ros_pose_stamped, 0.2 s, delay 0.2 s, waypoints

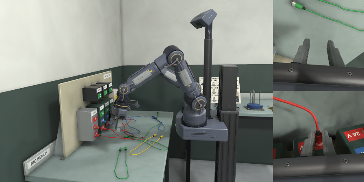R 643 67 77, 36 20 -91, 0 98 21, 14. L 488 427 163, 20 9 -98, -42 91 0, 34. Base. Camera 142 1599 574, 19 -97 -16, -98 -19 -2
right_pose: {position: {x: 0.6429, y: 0.0669, z: 0.0775}, orientation: {x: 0.018, y: 0.978, z: 0.103, w: 0.180}}
right_gripper: {position: 0.0135}
left_pose: {position: {x: 0.4877, y: 0.4272, z: 0.1631}, orientation: {x: -0.213, y: 0.971, z: 0.021, w: 0.105}}
left_gripper: {position: 0.0342}
base: {forward: 0.0000, left: 0.0000, turn_left: 0.000}

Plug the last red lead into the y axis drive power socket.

right_pose: {position: {x: 0.6422, y: 0.0662, z: 0.0786}, orientation: {x: 0.022, y: 0.978, z: 0.103, w: 0.178}}
right_gripper: {position: 0.0000}
left_pose: {position: {x: 0.4873, y: 0.4270, z: 0.1628}, orientation: {x: -0.209, y: 0.972, z: 0.021, w: 0.108}}
